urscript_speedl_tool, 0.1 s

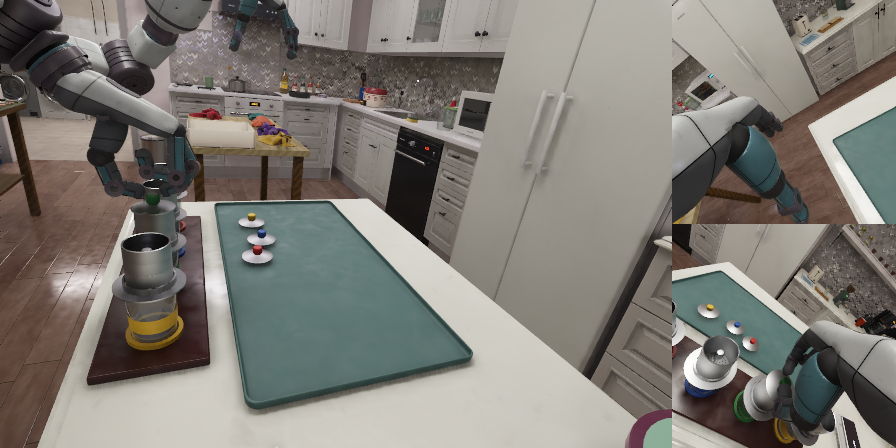R -237 194 484, 9 99 -6, 94 -7 35, 8, tips 24 37 133, 27 75 136, 9 55 83. L -183 -31 992, 0 100 0, -92 0 -38, 119, tips 22 14 152, 30 -130 154, 6 -130 154. Camera 353, 4 39 92, 99 -11 0

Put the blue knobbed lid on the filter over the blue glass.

speedl(in_tool([0.017, 0.034, -0.074, 0.04, 0.00, -0.01]), a=5) # right
rq_move(231) # right
set_thumb([0.000, 0.020, 0.000]) # right
set_index([-0.001, -0.011, 0.000]) # right
set_middle([0.000, 0.000, 0.022]) # right
speedl(in_tool([0.000, 0.000, 0.000, 0.00, 0.00, 0.00]), a=5) # left
rq_move(0) # left
set_thumb([0.000, 0.000, 0.000]) # left
set_index([0.000, 0.000, 0.000]) # left
set_middle([0.000, 0.000, 0.000]) # left
